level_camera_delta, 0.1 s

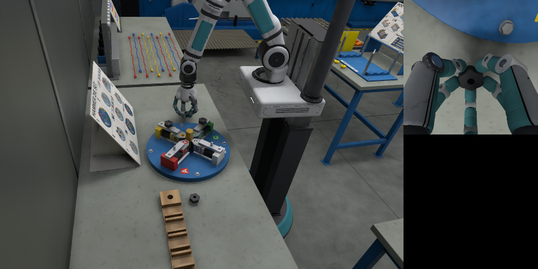R -16 795 1160, 0 100 0, -83 0 56, 32, tips 0 -24 146, 22 -7 146, 15 19 146, -14 19 147, -22 -7 146. Base. Camera 835, 5 62 78, 100 -8 0

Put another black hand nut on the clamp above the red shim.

R499456489500484500485t500512494i483506491m489486492r511485491l517506491
